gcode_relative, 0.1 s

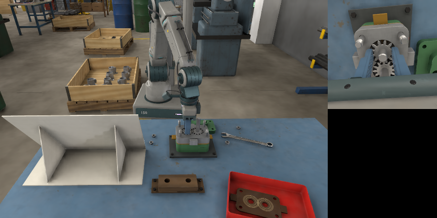R 471 171 97, 0 -1 -100, -99 -11 0, 32. Base. Camera 1234 164 635, -86 -10 -51, -11 99 -1

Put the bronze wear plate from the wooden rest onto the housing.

G91 G1 X0.1 Y0.0 Z5.9
